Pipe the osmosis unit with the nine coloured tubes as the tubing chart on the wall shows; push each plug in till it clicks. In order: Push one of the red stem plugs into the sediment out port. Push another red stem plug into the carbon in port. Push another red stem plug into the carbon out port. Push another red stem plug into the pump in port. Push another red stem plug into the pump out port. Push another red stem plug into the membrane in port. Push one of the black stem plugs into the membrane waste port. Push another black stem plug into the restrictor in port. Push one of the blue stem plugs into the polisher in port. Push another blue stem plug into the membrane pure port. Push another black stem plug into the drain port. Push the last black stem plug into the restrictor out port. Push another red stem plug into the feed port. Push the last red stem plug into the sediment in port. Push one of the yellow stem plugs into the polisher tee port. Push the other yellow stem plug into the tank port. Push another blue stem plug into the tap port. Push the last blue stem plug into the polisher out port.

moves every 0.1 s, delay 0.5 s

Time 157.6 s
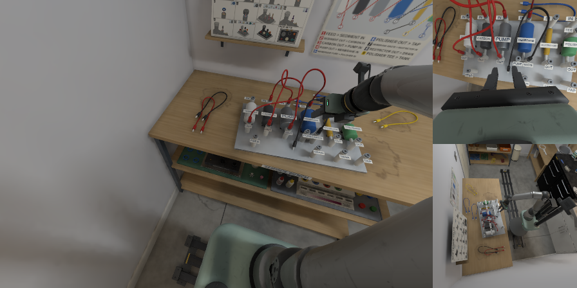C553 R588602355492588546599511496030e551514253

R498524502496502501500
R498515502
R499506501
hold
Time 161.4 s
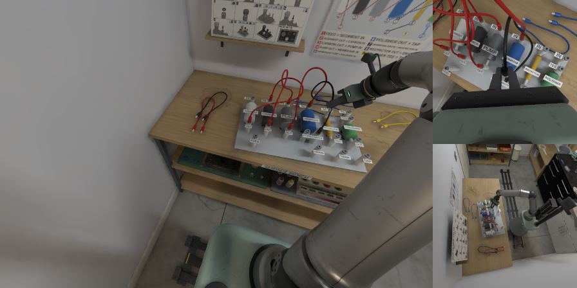C553 R611602375477585547594506535013e570524281

R516525522510494507500
R509527514506496504500
R504524508504498502500e509523509
R502520503
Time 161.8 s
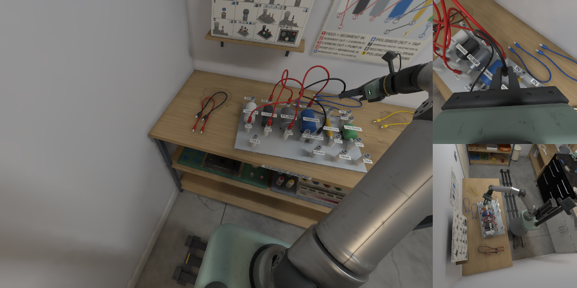C553 R629604392458570558582502557013e593542293

R500510500500500501500
R499503500
hold
hold
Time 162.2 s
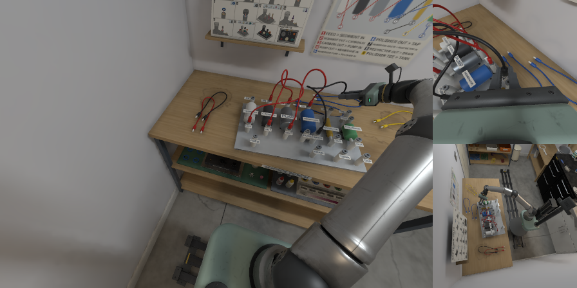C553 R636614402445555563575500566014e608563301

hold
hold
hold
hold
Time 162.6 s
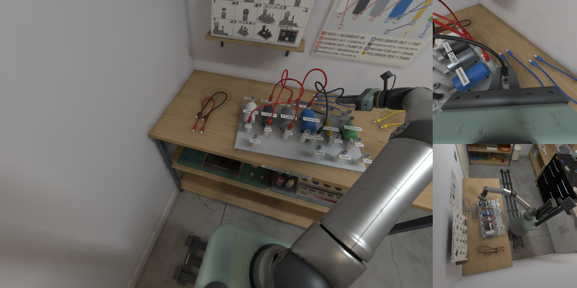C553 R637620403444553563575500566014e609567302

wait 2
R500502500
R500504500
R500506500
R501505500
R501505500
R500505499
R500505499500500501500
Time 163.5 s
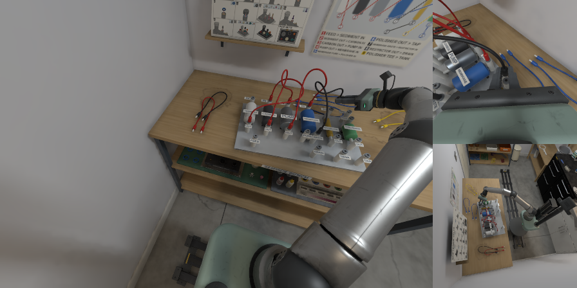C553 R637620403444553563575500566014e609567302

R500504500
R500505500
R500505500
R500505500
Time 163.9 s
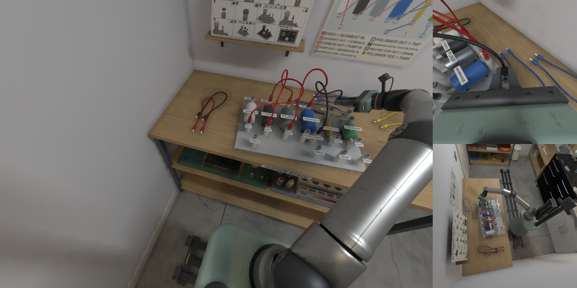C553 R637622403444553563575500566014e609568303

R500505500
R500505500
R500505500
R500505500
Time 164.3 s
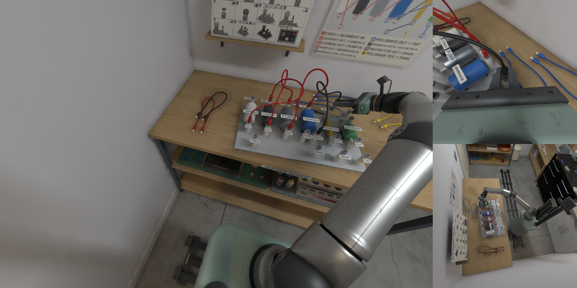C553 R637624403443553563575500566014e610569303

R500506500
R500508500
R500509500
R500508500
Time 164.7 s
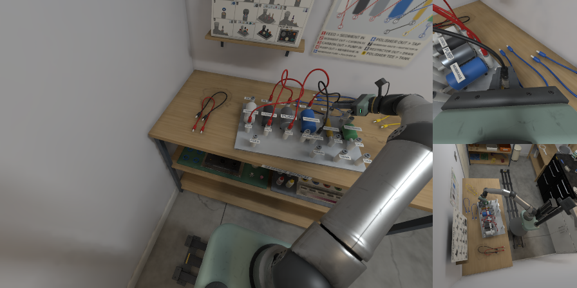C553 R637627403444553563575500566014e610570303

R500510500
R500511500
R500512500
R500510500
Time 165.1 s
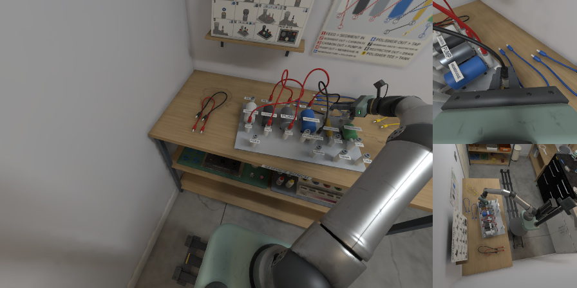C553 R637628403443552564575500566014e611570303

hold
R500507500
R500505500
R500503500
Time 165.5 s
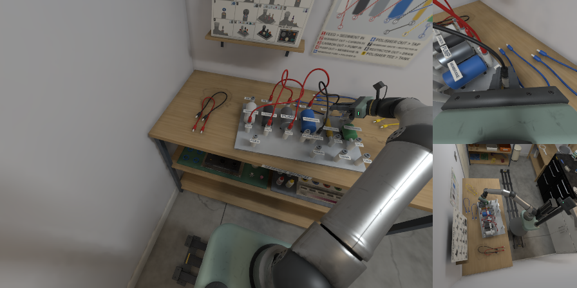C553 R637629403443552564575500566014e611571303

R500500500
hold
hold
R500500500500500500514
hold
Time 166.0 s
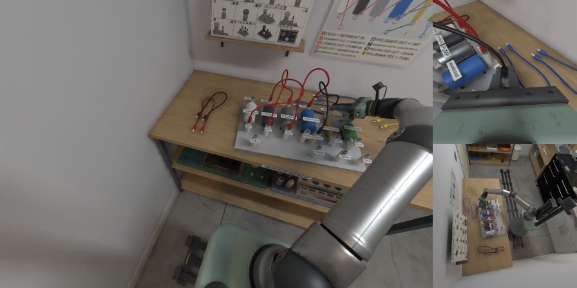C553 R637630403443552564575500566014e611571303

hold
hold
R503497497500500500509
R509490490
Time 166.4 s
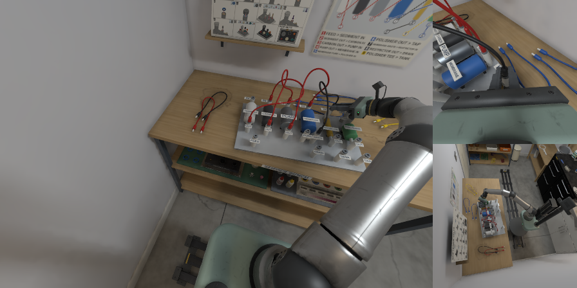C553 R637630403444553563575500566014e611571303

R516482482
R522475475
R521468475499504499500
R509459484498512498500
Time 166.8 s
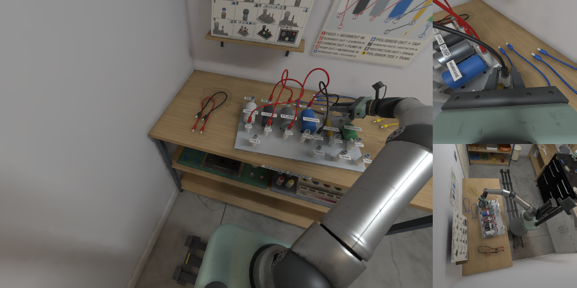C553 R637630403443553563575500566037e611571303

R494454498496518497500
R481457510495522497500e454445490
R475465517495523498500e450452494
R474471518494521498500
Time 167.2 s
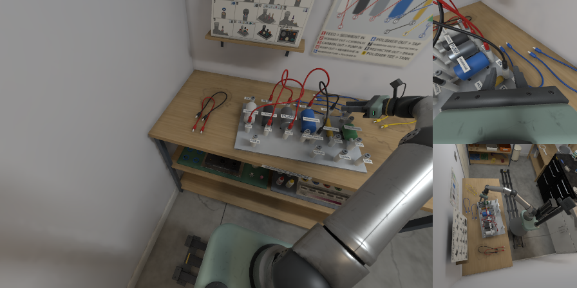C553 R645621394444553564575500566037e613568299

R477479517493518498500
R479490515493515498500
R484496510494511498500
R492499505
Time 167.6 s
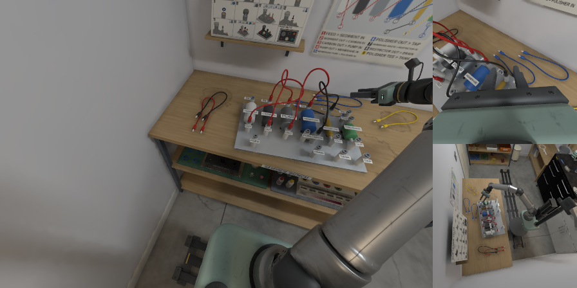C553 R641602395466559574591500542037e601546291

hold
hold
R500500500
B500499500
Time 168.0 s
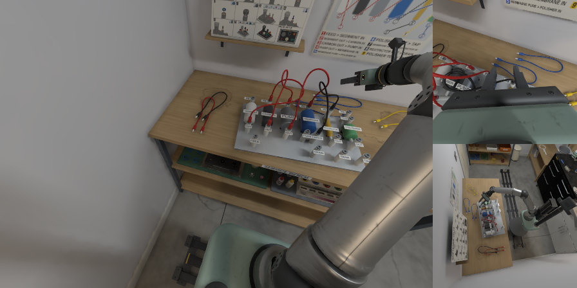C553 R631595401487567574599500517037e583534291

B500490500
B500475500
B501460500
B501450500
B500444501
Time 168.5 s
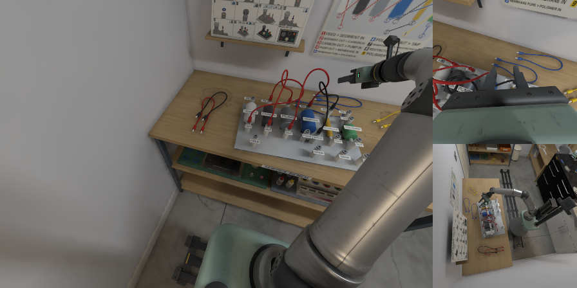C553 R630595402489568573599500515037e580533292

B501442501
B501443501
B500448500
B501457500
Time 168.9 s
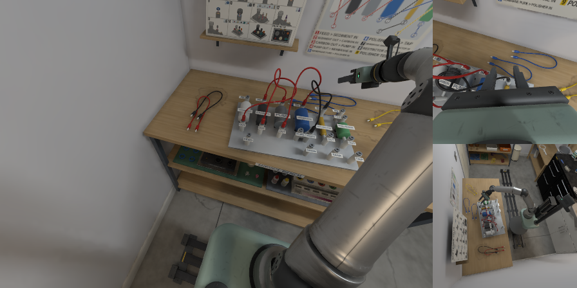C553 R630595402489568573599500515037e580533292

B501470500
B500484500
hold
hold
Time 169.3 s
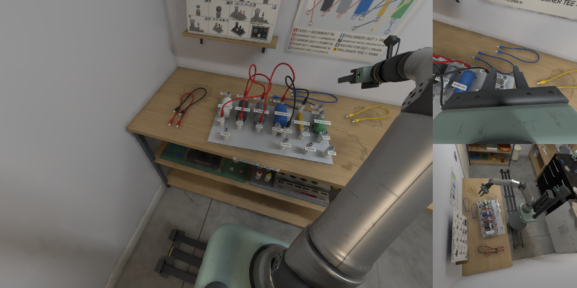C554 R630595402489568573599500515037e580533291

hold
hold
hold
hold
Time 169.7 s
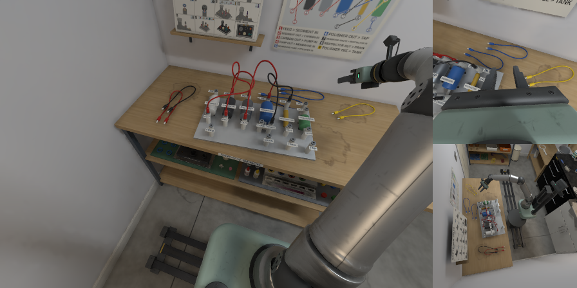C553 R630595402489568573599500515037e580533292

R496505512498505500500
R491510525495510500500
R486518536491515500500
R486524539489520500500
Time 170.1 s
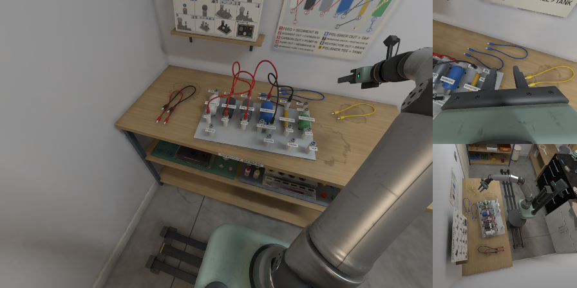C553 R630595402489568573599500515037e580533292

R484531537488522501500
R484537529487524502500
R487543516486524503500
R489548506486523504500
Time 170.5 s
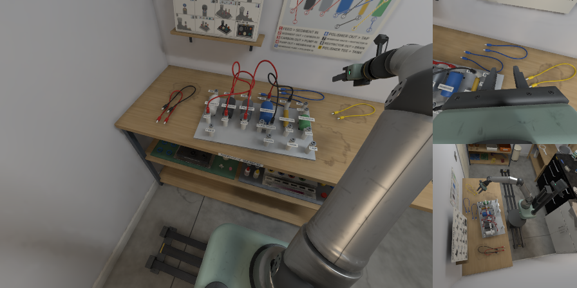C553 R627598409496572570600501505037e578535296

R494549501488521505500
R497549501490517505500
R500543502493512504500
R502535503496507502500
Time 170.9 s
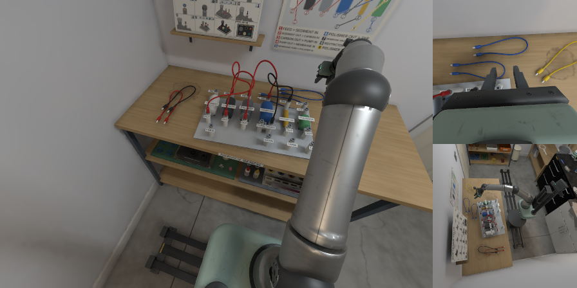C553 R621612423515584552596501471037e566547315

R503527504498504501500
R503520504
R502511502
R501502501
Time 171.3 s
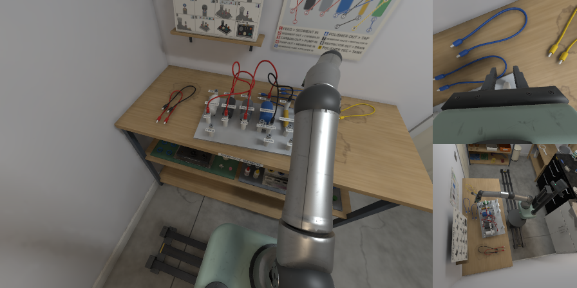C553 R618634424521593532584500445037e561564327

hold
hold
hold
R500502501
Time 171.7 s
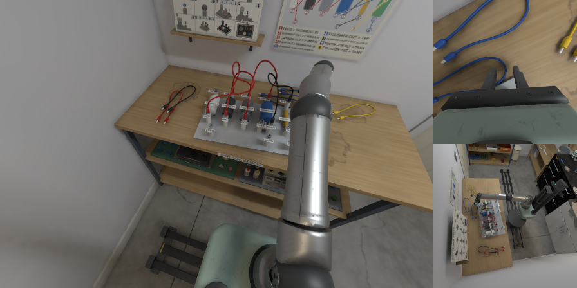C553 R619645426521594528580500441037e563574331

R500504501
R501505501
R501504501
R501504501
R501504502500500501500
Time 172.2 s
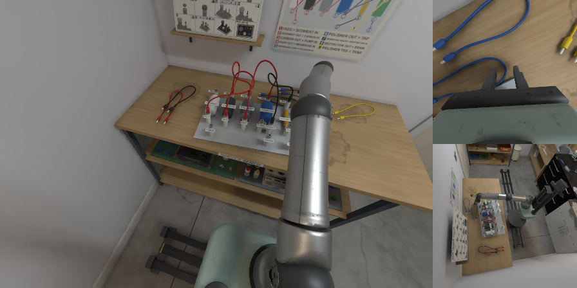C553 R620645426521594528581500441037e564574332

R501505502
R501505501
R500504501
R501504501
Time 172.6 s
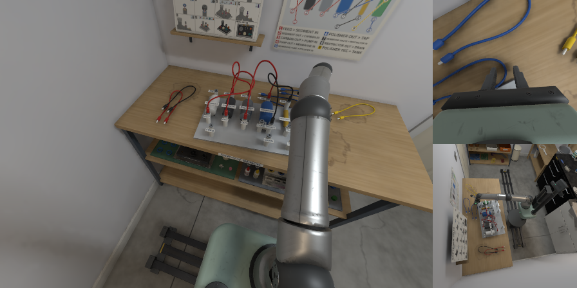C553 R620647426521594528581500441037e564576332

R501505501
R500504502
hold
R500501500
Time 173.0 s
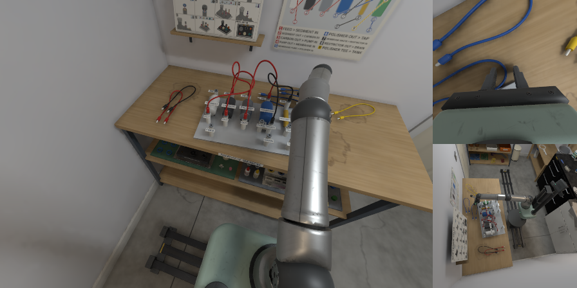C553 R620649427520594528581501441037e565578333

hold
hold
R500500500500500500464
hold
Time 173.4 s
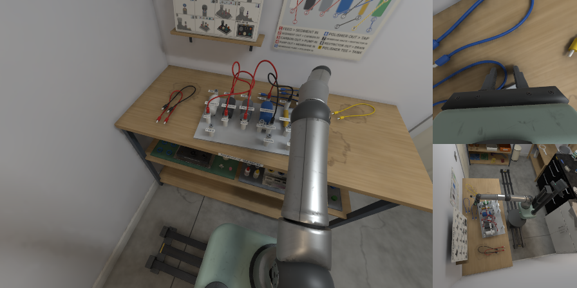C553 R621650428520594528581501441037e566579333

hold
hold
hold
hold
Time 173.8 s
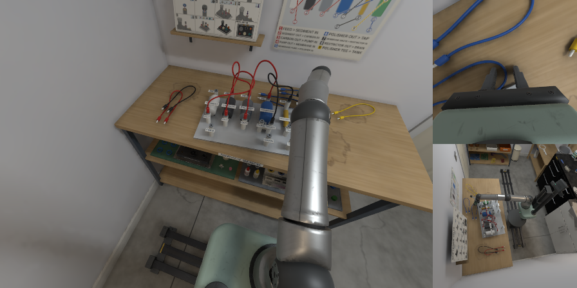C553 R621651427520594528581501441037e566579333

R499486499
R498470498e495488497
R497455496
R498450496500500499500
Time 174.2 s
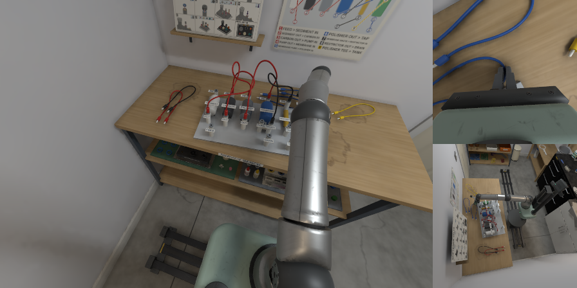C553 R621651427520594528581501441005e566579333

R508449495503499497500
R520459495507497495500
R536486494511496493500
R545509490513495491500
